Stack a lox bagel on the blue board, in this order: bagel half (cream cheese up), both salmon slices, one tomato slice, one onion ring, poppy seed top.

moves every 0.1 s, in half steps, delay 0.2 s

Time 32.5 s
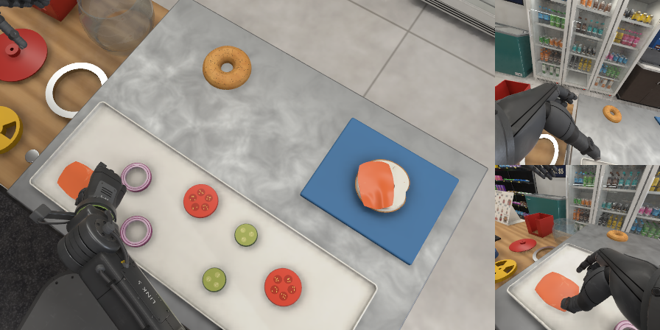C569 R424713320447581525543500591035t512507605i512572606m506537562r491534555l482533550e482688227 L409667378575563479481490402081t513510603i518411604m503411605r489410602l476412586e302662347

R490548501
R492536501
R496524500
hold
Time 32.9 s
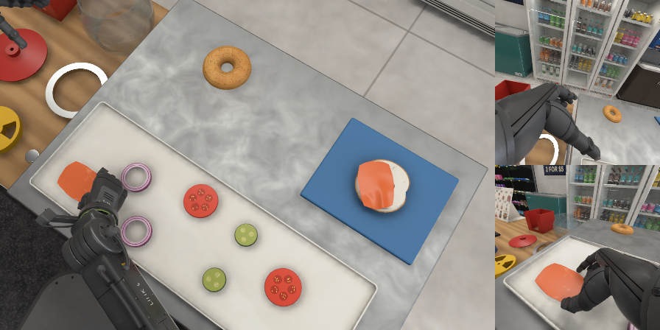C569 R422721321446581525542501591035t512507605i512572606m506537562r491534555l482533550e479690226 L409667378575563479481490402081t513510603i518411604m503411605r489410602l476412586e302662347

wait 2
Rt500502500i500499500
R498506500t499508500i499493500
Rt499512500i499489500
hold
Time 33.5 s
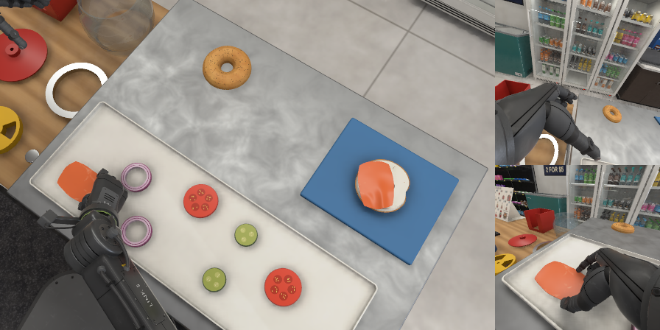C569 R422722321446580525542500591035t513507605i513572606m506537562r491534555l482533550e478691226 L409667378575563479481490402081t513510603i518411604m503411605r489410602l476412586e302662347

Rt499510500i500490500
Rt499511499i500488499
Rt499511499i500485499
Rt499506499i500489499
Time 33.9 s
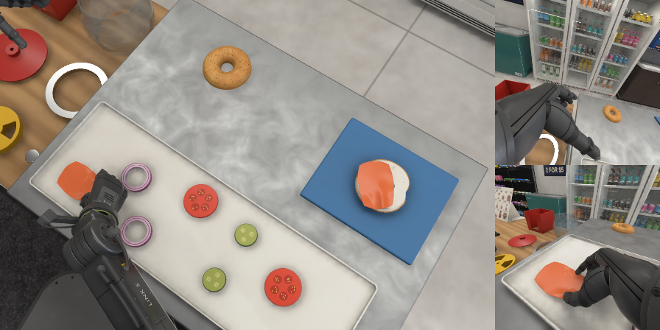C569 R422722322446581525542500591022t514517605i513566606m506537562r491534555l482533550e478691226 L409667378575563479481490402081t513510603i518411604m503411605r489410602l476412586e302662347

Rt500506498i501491498r500500499
Rt501513496i502485495m500500497r500500497l501500498
Rt501517494i503482493
Ri501488496
